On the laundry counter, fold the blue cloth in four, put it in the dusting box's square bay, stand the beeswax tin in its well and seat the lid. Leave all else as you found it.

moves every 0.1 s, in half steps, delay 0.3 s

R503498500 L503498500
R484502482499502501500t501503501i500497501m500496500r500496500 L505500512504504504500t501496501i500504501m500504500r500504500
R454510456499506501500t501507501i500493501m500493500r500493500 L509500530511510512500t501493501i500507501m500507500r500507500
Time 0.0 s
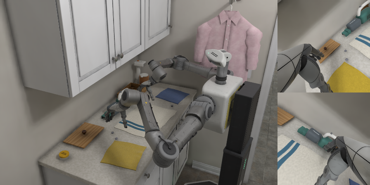C527 R508725674500600500418500558103t509490633i525612635m507613635r489613631e576682733 L467712573500600500582500442104t509510633i525388635m507387635r489387631e529702490

R435514438499510501500t502510500i500490500m500490500r500490500 L512504540516512515500t502490500i500510500m500510500r500510500
R429516429500510503500t502511500i500490500m500489500r500489500 L512506543516514515500t502490500i500510500m500511500r500511500
R431516431498510504500t502509499i500491499m500489500r500489500e444516413 L512504546516514515500t502490500i500510500m500511500r500511500
R432514432497510506500t501509500i500491500m500489500r500489500e451500412 L514502547518514516500t502490500i500510500m500511500r500511500
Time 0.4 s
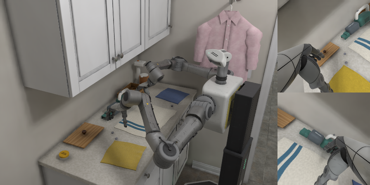C527 R498728664500600499422501562088t510499634i525603636m506604635r489604631e569682723 L468713579492599508577511437088t510501634i525397636m506396635r489395631e530706491

R432516435497510506500t502510500i500490500m500489500r500489500e456482405 L513502535514510512500t502490500i500510500m500511500r500511500
R431514433498510504500t502510500i500490500m500489500r500489500e459490399 L508500514t502490500i500510500m500511500r500511500
R447508448498508504500t502511500i500489500m500489500r500490500 L503498503t502490500i500510500m500511500r500511500
R478502476t500504500i500498500m500499500r500495500 L503498500501500501500t500496500i500502500m500501500r500505500
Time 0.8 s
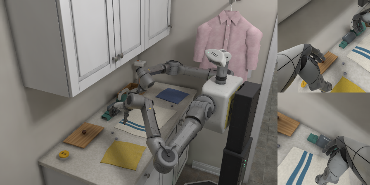C527 R484731651499600498426501567067t512509634i525593636m506592635r489592631e558681704 L469714588485597518570524433066t512490634i525408636m506408635r489408631e530715492

Rt501516498i499491499m500496499r500496500 Lt501484498i499509499m500504499r500504500
Rt500499500i500498500m500498500 Lt500501500i500503500m500502500
R504498502t500501500i500497500 Lt500499500
Rt500507499i500495499m500496499
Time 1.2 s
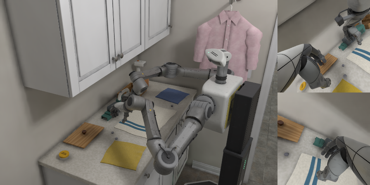C527 R477732645498600497428500570044t514523633i524582635m506584635r489583631e555681695 L469714588484597519570525433043t514477633i524419635m506416635r489417631e530715493

Rt500500501i501500500m500499500
R503496497i500501500 L503496497
L504496499
hold
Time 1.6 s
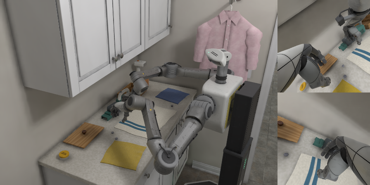C527 R477733645497600497428500569037t515526633i524578635m506580634r489582631e555681695 L469714588484597519570525433045t514480634i525419636m506419635r489418631e530715493

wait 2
L503496500
R504496499e499504496 Le496502501
Re499508496 Le493506501
Re499512496 Le490508501
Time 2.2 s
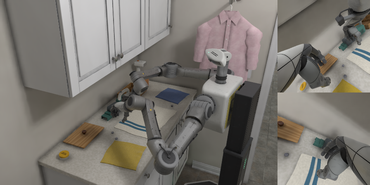C527 R477732644497600497428500569044t514521634i524581635m506581635r489582631e555681695 L469714588484597519570525433045t514480634i525419636m506419635r489418631e531715492

Re500514494 Le489508502
R503496503e500516494 Le487510504
Re500518494 Le487512504
Re499518493 Le487512504
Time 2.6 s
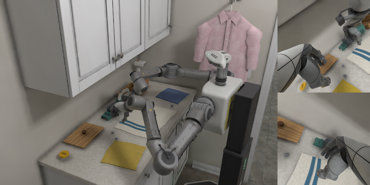C527 R477732644497600497428500569044t514521634i524581635m506581635r489582631e555683694 L469714588484597519570525433045t514480634i525419636m506419635r489418631e529716493

Re500516492 Le489510502
Re500518492 Le489510502
R503498500e500518492 Le490510504
Re500516492 Le491510502
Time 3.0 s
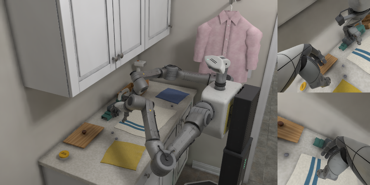C527 R477732644497600497428500569044t514521634i524581635m506581635r489582631e555686694 L469714588484597519570525433045t514480634i525419636m506419635r489418631e527719493

Re500514492 L504498502e494508503
R504500499
Re499506496 L503498500e496502501
hold
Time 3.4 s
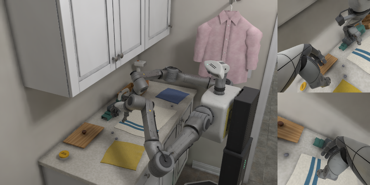C527 R477732644497600497428500569044t514521634i524581635m506581635r489582631e556689693 L469714588484597519570525433045t514480634i525419636m506419635r489418631e525721494

hold
hold
hold
B500501498
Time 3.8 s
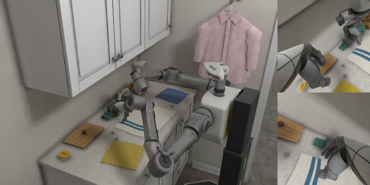C527 R477732644497600497428500569044t514521634i524581635m506581635r489582631e556690693 L469714588484597519570525433045t514480634i525419636m506419635r489418631e524721494

B498503492
B496506483
B493509473
B491512464
B490515455
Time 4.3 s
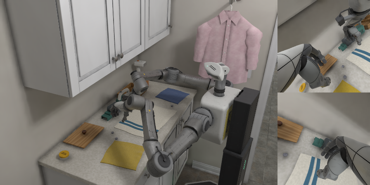C527 R478732647497600497430500571044t514521634i524581635m506581635r489582631e558690693 L469714591484597520568525431045t514480634i525419636m506419635r489418631e522721495

B489518447
B487520440
B485523434
B484525429
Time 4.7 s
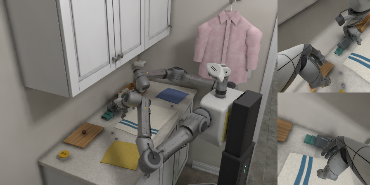C527 R484732658497600498439500580044t514521634i524581635m506581635r489582631e569690695 L468714604487597521559525423045t514480634i525419636m506419635r489418631e508721503

R504496499 B483526424
B483527421
B482528419
B482529417
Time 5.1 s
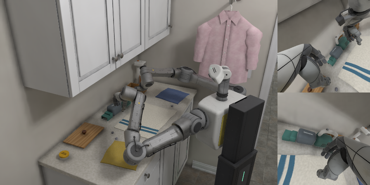C527 R497732676496600498457500590044t514521634i524581635m506581635r489582631e588690694 L469714626492597524541525412045t514480634i525419636m506419635r489418631e488721519

B482529416
B482528418
B483528420
B484527423
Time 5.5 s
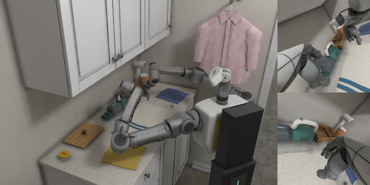C527 R516732692496600499481500598044t514521634i524581635m506581635r489582631e608690688 L477714651498597525519525405045t514480634i525419636m506419635r489418631e469721542

B484525427
B485523433
B486521439
B488518446
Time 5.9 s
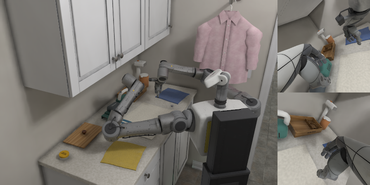C527 R537732704496600500503500600044t514521634i524581635m506581635r489582631e626690678 L490714672504597525497525403045t514480634i525419636m506419635r489418631e457721568

B490515454
B491513462
B493510471
B495507480
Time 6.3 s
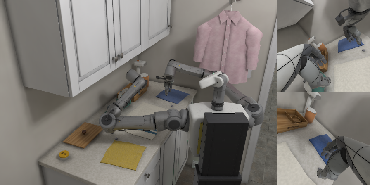C527 R555732708496600501521500598044t514521634i524581635m506581635r489582631e637690669 L503714685508597524480525405045t514480634i525419636m506419635r489418631e452721587

B498503490
hold
hold
hold
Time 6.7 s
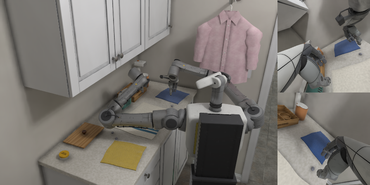C527 R560732709496600501526500597044t514521634i524581635m506581635r489582631e641690664 L507714689509597523475525406045t514480634i525419636m506419635r489418631e451721595

hold
R504500502500502500500 L504496502
R527514527501508501500 L525492536
R551526556503516506500 L545488573
